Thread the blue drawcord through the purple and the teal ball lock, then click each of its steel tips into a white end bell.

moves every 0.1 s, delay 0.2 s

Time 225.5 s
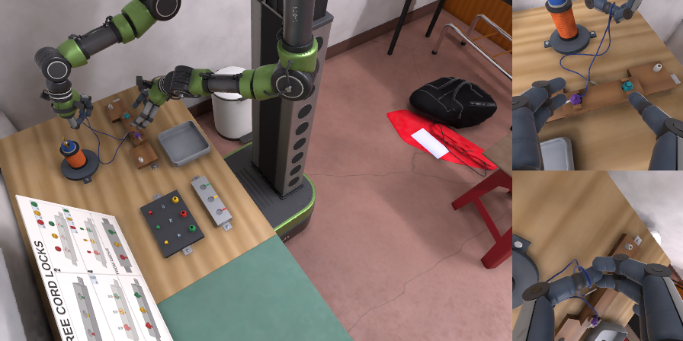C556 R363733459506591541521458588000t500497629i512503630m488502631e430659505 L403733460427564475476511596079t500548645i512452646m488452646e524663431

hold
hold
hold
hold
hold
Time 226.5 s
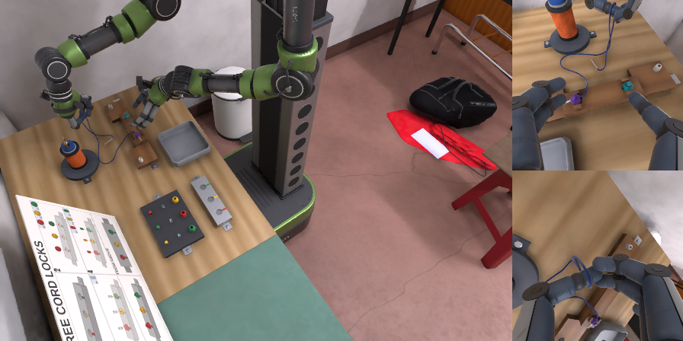C556 R363733459506591541521458588000t500497629i512503630m488502631e430659505 L403733460427564475476511596079t500548645i512452646m488452646e524663431

hold
hold
hold
hold
hold
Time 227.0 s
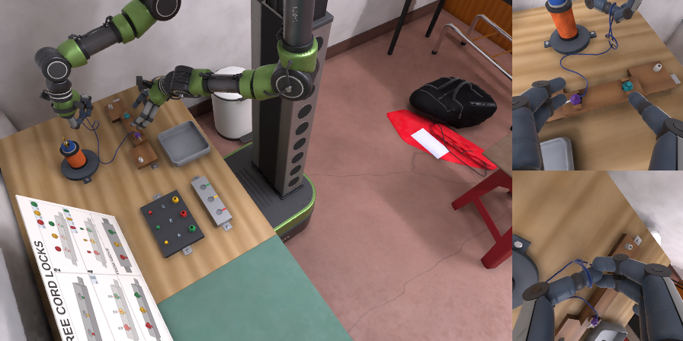C556 R363733459506591541521458588000t500497629i512503630m488502631e430659505 L403733460427564475476511596079t500548645i512452646m488452646e524663431

hold
hold
hold
hold
hold
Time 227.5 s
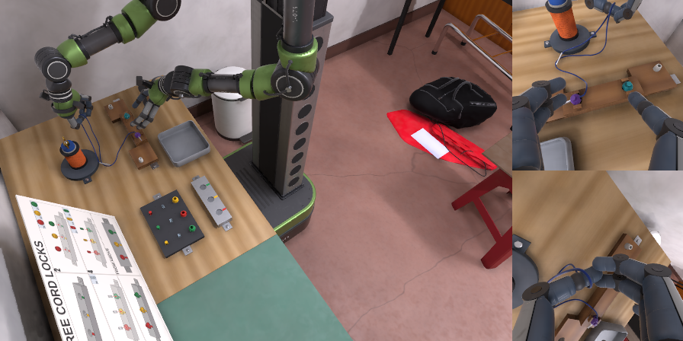C556 R363733459506591541521458588000t500497629i512503630m488502631e430659505 L403733460427564475476511596079t500548645i512452646m488452646e524663431

hold
hold
hold
hold
hold
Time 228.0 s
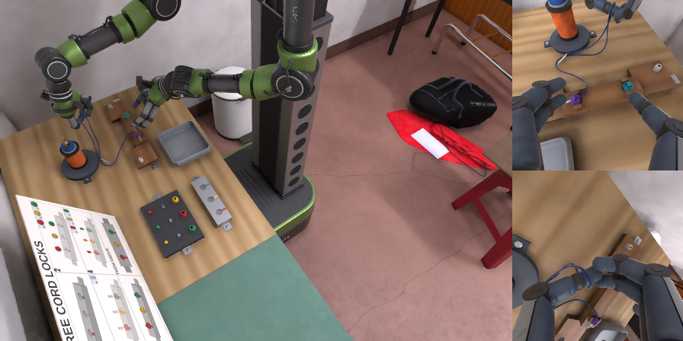C556 R363733459506591541521458588000t500497629i512503630m488502631e430659505 L403733460427564475476511596079t500548645i512452646m488452646e524663431

hold
hold
hold
hold
hold
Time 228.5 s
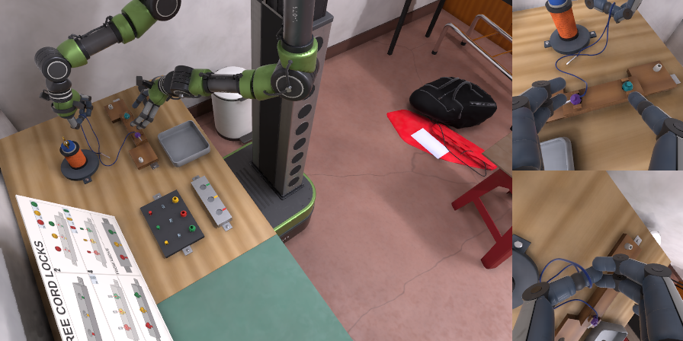C556 R363733459506591541521458588000t500497629i512503630m488502631e430659505 L403733460427564475476511596079t500548645i512452646m488452646e524663431

hold
hold
hold
hold
hold
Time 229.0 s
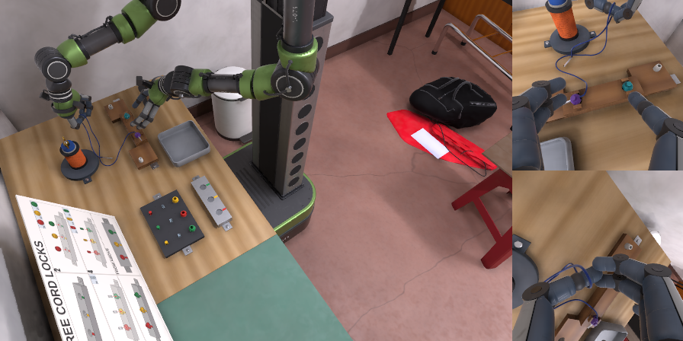C556 R363733459506591541521458588000t500497629i512503630m488502631e430659505 L403733460427564475476511596079t500548645i512452646m488452646e524663431

hold
hold
hold
hold
hold
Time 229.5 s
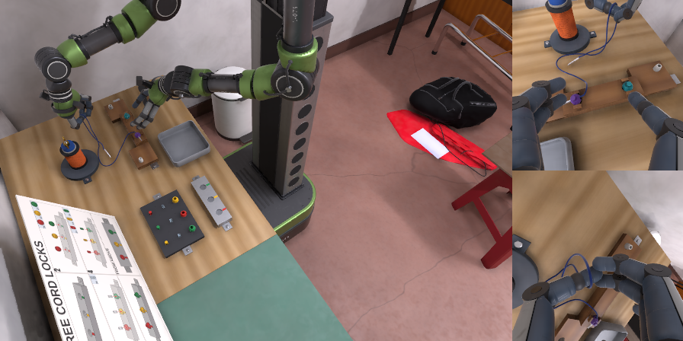C556 R363733459506591541521458588000t500497629i512503630m488502631e430659505 L403733460427564475476511596079t500548645i512452646m488452646e524663431

hold
hold
hold
hold
hold
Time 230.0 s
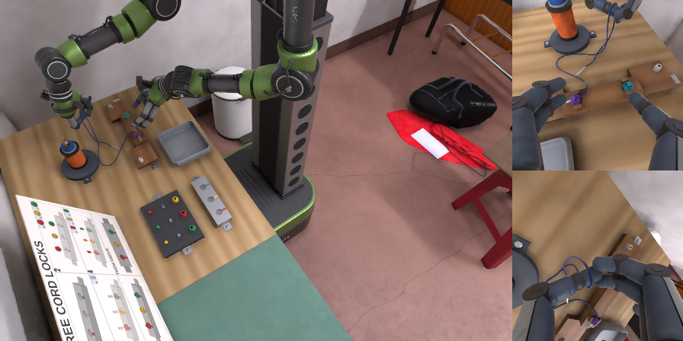C556 R363733459506591541521458588000t500497629i512503630m488502631e430659505 L403733460427564475476511596079t500548645i512452646m488452646e524663431

hold
hold
hold
hold
hold
